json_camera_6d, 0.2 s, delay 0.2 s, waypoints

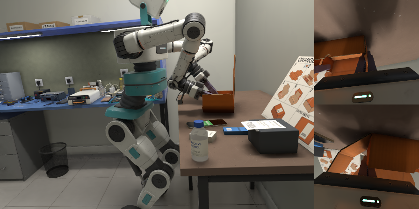R 318 -10 1013, 90 40 -19, 31 -25 92, 2. L 340 -45 1200, 66 75 -1, 30 -25 92, 7. Base. Camera 303, -8 -97 -23
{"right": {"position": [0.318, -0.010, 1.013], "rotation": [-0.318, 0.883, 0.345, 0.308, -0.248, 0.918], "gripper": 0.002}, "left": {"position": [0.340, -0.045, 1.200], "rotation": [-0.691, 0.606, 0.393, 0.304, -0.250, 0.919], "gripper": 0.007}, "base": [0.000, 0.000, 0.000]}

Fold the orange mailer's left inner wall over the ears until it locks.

{"right": {"position": [0.319, -0.010, 1.013], "rotation": [-0.325, 0.879, 0.348, 0.309, -0.249, 0.918], "gripper": 0.022}, "left": {"position": [0.340, -0.045, 1.200], "rotation": [-0.699, 0.599, 0.391, 0.305, -0.245, 0.920], "gripper": 0.000}, "base": [0.000, 0.000, 0.001]}
